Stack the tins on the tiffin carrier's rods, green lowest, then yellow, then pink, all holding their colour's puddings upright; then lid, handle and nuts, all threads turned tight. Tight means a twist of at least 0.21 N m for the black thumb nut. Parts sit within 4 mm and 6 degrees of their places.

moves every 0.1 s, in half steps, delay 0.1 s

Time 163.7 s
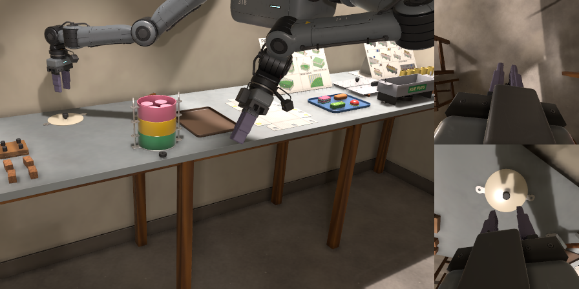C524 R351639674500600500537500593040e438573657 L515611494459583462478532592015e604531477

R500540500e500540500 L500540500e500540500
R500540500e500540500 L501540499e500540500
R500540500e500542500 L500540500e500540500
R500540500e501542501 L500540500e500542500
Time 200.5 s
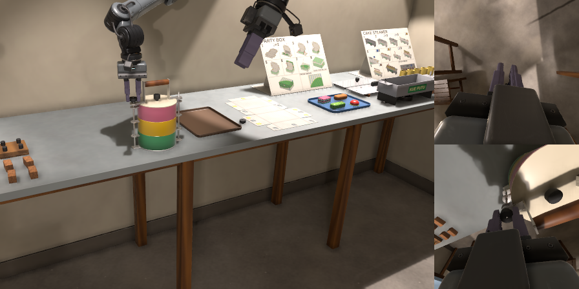C524 R433625609500600500597500523025e456537678 L515562494458583462478532592015e603485476

R500500500500614500500e541530488
R500500500500616500500
R500500500500616500500e544528483
R500500500500614500500
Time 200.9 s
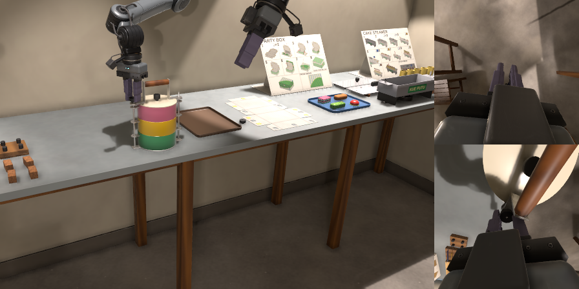C524 R433625609500600500584500445025e465543675 L515562494458583462478532592015e603485476

R500500500500614500500e550528474
R500500500500616500500
R500500500500616500500e557528465
R500500500500614500500
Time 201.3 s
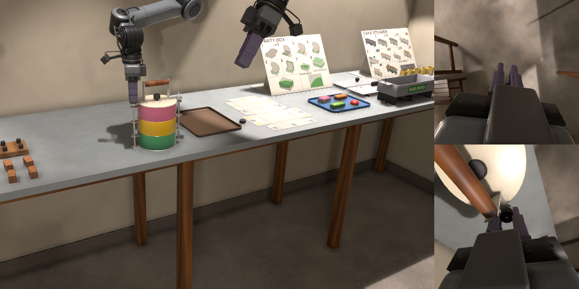C524 R433625609500600500510500401025e476549670 L515562494458583462478532592015e603485476

R497500497500614500500e586528443
R499500499500614500500e599524439
R500500500501616501500
R501502501500614500500
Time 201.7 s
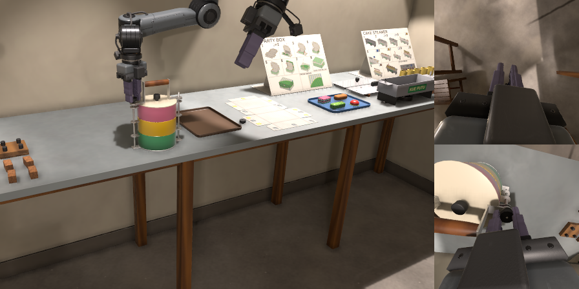C524 R433625609500600500430500429025e493555659 L515562494459583462478532592015e603485476

R501502501500614500500
R501502501500616500500
R501502501500614500500
R501502501500614500500
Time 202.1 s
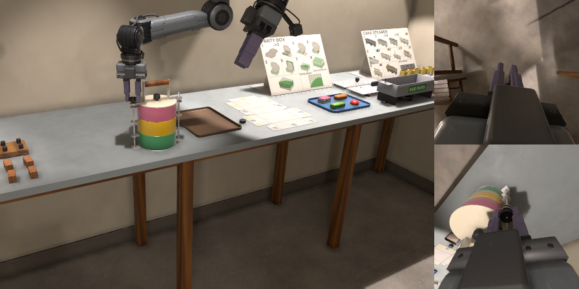C524 R432625609500600500400500510025e503556656 L515562494458583462478532592015e603485476

R501502501500614500500
R501502501500614500500
R501502501500616500500
R501502501500614500500
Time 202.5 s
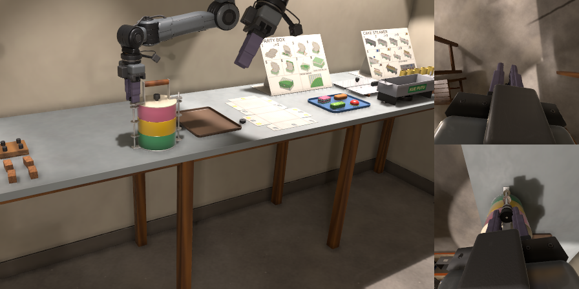C524 R432625609500600500444500583025e508556655 L515562494458583462478532592015e604485476

R501502501500614500500
R501502501500614500500
R501502501500616500500
R501502501500614500500
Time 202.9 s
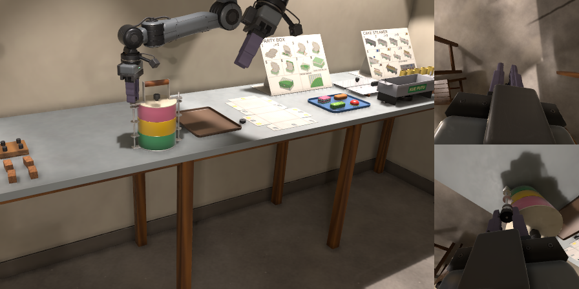C524 R432625609500600500529500596025e510555653 L515562494458583462478532592015e604485476

R503502500500614500500
R501502499500614500500
R500502500500616500500e493502487
R500502500500614500500
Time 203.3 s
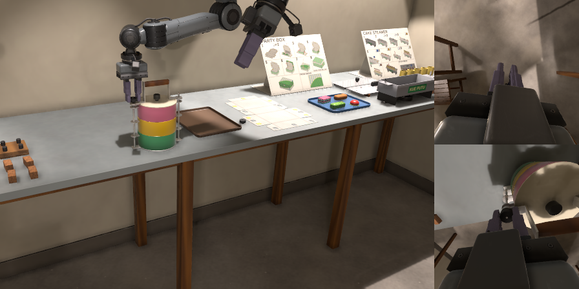C524 R432625609500600500592500538025e510556650 L515562494458583462478532592015e603485476

R500502500500614500500
R500502500500614500500
R500502500500614500500
R500502500500608500500
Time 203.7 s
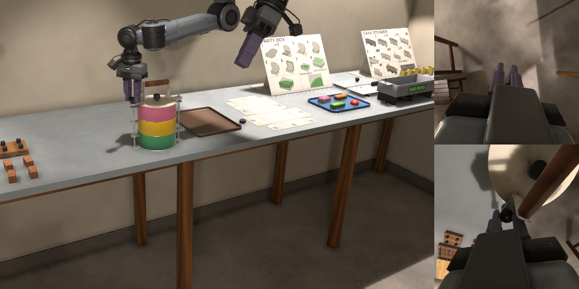C524 R433625609500600500588500453025e508556646 L515562494458583462478532592015e603485476

R500502500500566500500
R500502500500522500500
hold
hold
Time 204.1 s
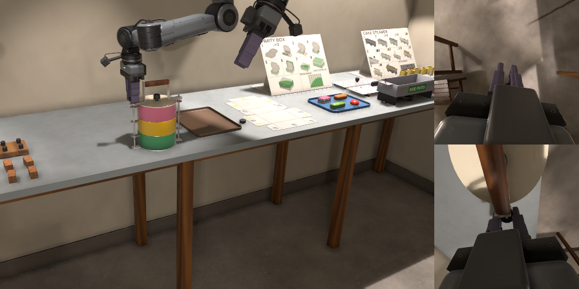C524 R433625609500600500553500415025e506556640 L515562494458583462478532592015e603485476

R500500500500500500500
hold
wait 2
R500500500500498500510
R500500500500498500509
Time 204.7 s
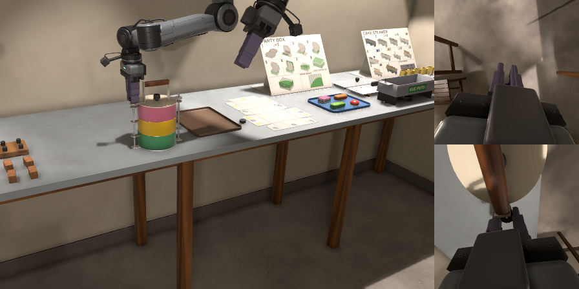C524 R433625609500600500552500415025e506556640 L515562494458583462478532592015e603485476

hold
hold
hold
R500500500
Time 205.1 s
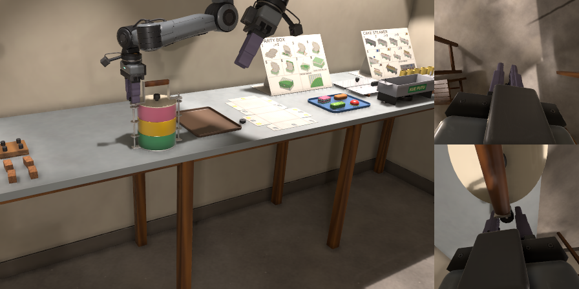C524 R433625609501600500553500415034e506556640 L515562494458583462478532592015e603485476

R500500500500480500500
R500500500500436500500
R500500500500402500500
R500500500499388501500
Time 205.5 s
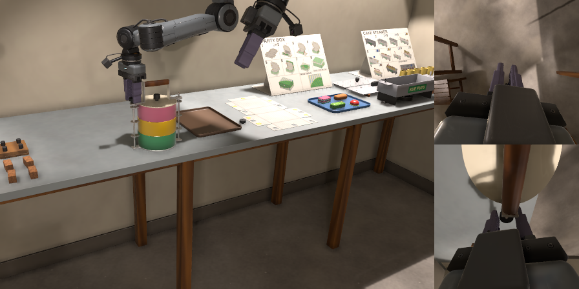C524 R433625609501600500577500436034e506556643 L515562494458583462478532592015e603485476

R500500500499386501500
R500500500500388500500
R497500500500388500500
R500500500499388499500
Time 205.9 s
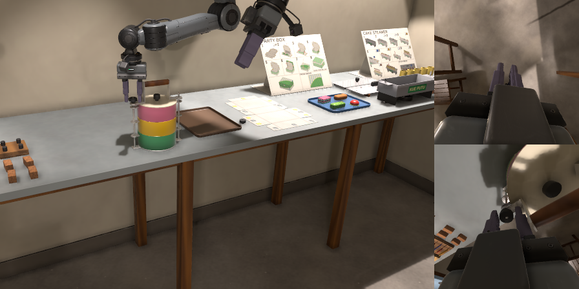C524 R433625609500600501598500518034e509556650 L515562494458583462478532592015e604485476

R501500499499388499500
R500500500499390501500
R500500500499388501500
R500500500500388500500
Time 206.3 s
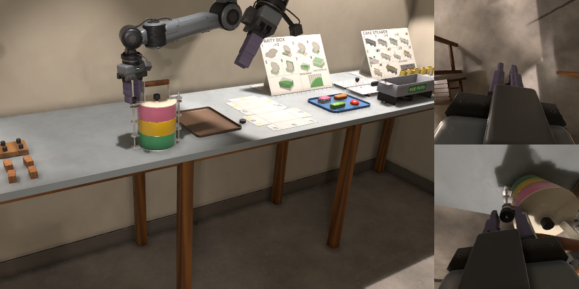C524 R433625609500600500550500587034e510556653 L515562494458583462478532592015e604485476

R500500500500388500500
R499500501499388499500
R500500500500388497500
R500500497500388500500
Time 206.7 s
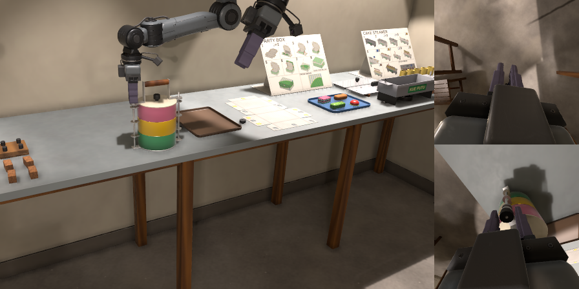C524 R433625609500600500466500594034e510556654 L515562494458583462478532592015e603485476

R500500500500388500500
R500500500500388500500
R499500499500388500500e470502503
R500500500500388500500
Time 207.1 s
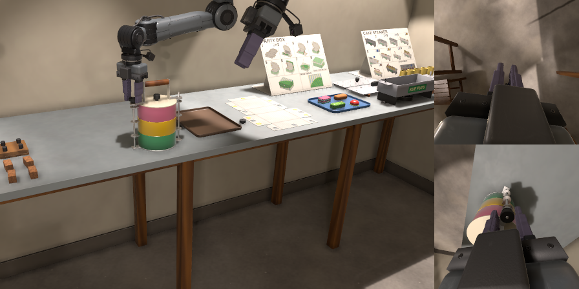C524 R433625609500600500406499535034e506556656 L515562494458583462478532592015e604485476

R500500500500388500500
R500500500500388497500
R500500500501388499500
R500500500500388500500e459494517
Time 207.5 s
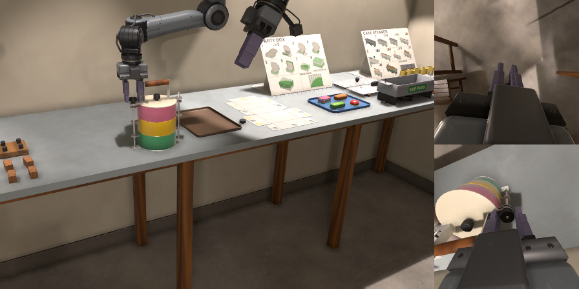C524 R433625609500600500413500451034e498556657 L515562494458583462478532592015e603485476

R500500503501388499500e474496511
R501500499500390497500e492498500
R500500497499388499500e502500496
R500500500500388500500e500502500
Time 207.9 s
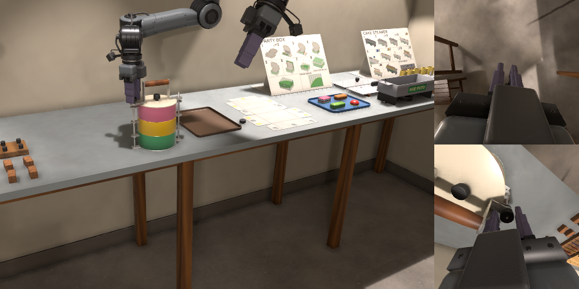C524 R433625609500600500481500402034e492555660 L515562494458583462478532592015e604485476

R501500501500388500500e499500501
R500500500500386500500e501500499
R499500499500388500500e500500500
R500500500500388500500e488498508
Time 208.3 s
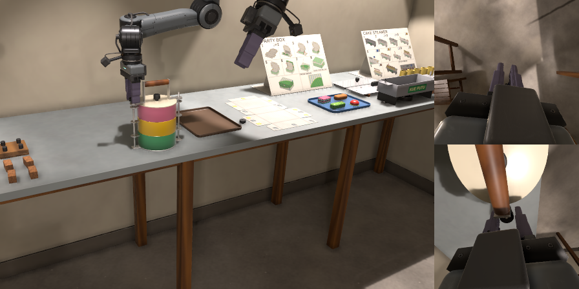C524 R433625609500600500562500422034e492555659 L515562494458583462478532592015e603485476

R499500501500404500466e476494515
R499500501500448500500
hold
hold
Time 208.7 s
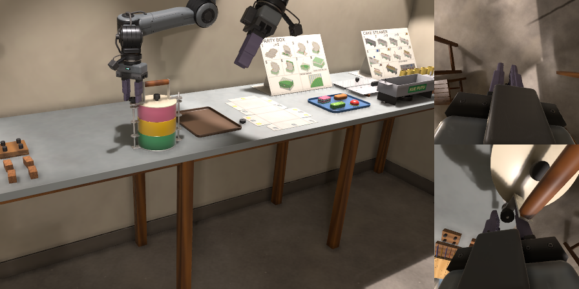C524 R432625609500600500594501466030e489554662 L515562494458583462478532592015e603485476

hold
hold
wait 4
R501502499500546500500
R501502499500594500500
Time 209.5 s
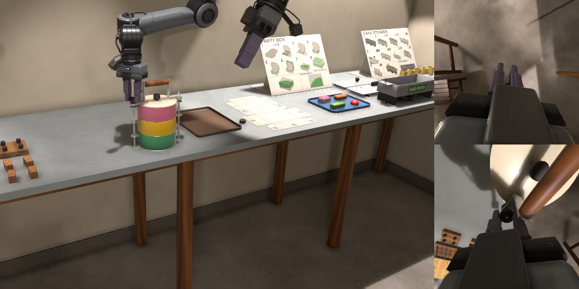C524 R432625609500600500594500466026e489554662 L515562494458583462478532592015e603485476

R501502499500610500500e556508475
R501502499500610500500
R501502499500612500500
R500502500500612500500
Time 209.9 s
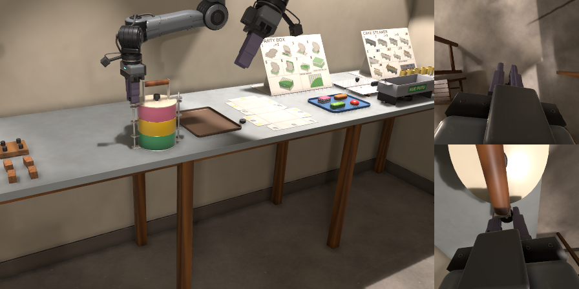C524 R433625609500600500545500411026e499556657 L515562494458583462478532592015e603485476

R500502500500612500500
R500502500500612500500
R500502500499612501500
R500502500499610501500
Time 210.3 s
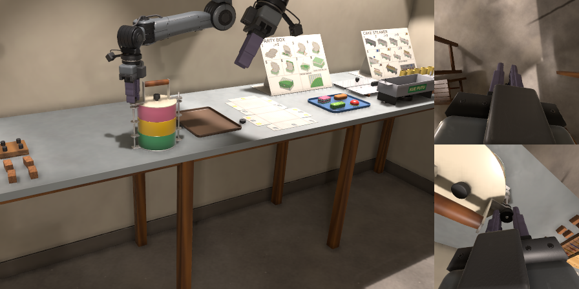C524 R433625609500600501463501407026e505556655 L515562494458583462478532592015e603485476

R500502500500610500500
R500502500500612500500
R500502500499612501500
R500502500499612501500
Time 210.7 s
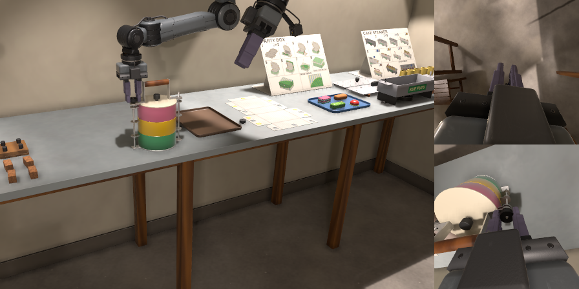C524 R433625609500600501406500466026e509556655 L515562494458583462478532592015e603485476

R500502500500612500500
R500502500500610500500
R500502500500610500500
R500502500500612500500
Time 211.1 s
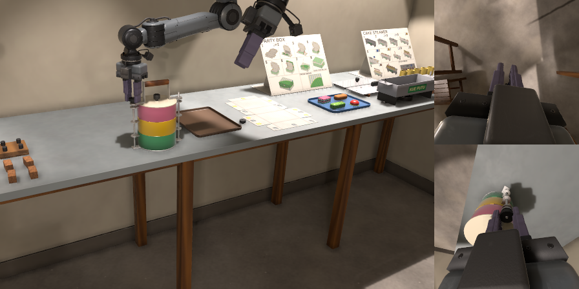C524 R432625609500600500412500547026e510556653 L515562494458583462478532592015e603485476

R500502500500612500500
R500502500500612500500e494502476
R501502499500612500500
R501502499500610500500
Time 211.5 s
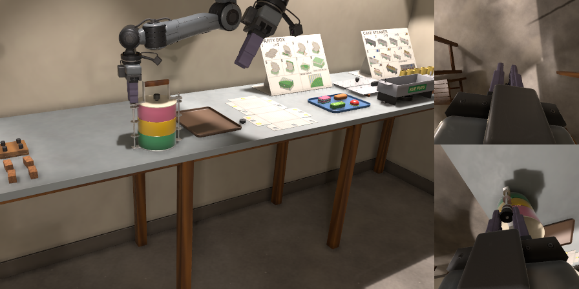C524 R432625609500600500477500597026e509556649 L515562494458583462478532592015e603485476

R501502499500610500500
R500502500500612500500
R500502500500612500500e491496447
R501502499500610500500e496494449
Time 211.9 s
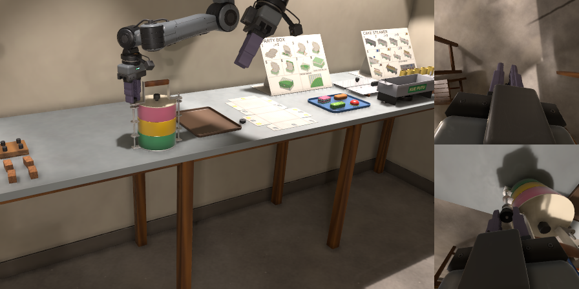C524 R432625609500600500557500582026e507556643 L515562494458583462478532592015e603485476

R501502499500612500500e501496469
R501502499500612500500e503500492
R501502499499610501500e504500496
R501502499499610501500e504500496
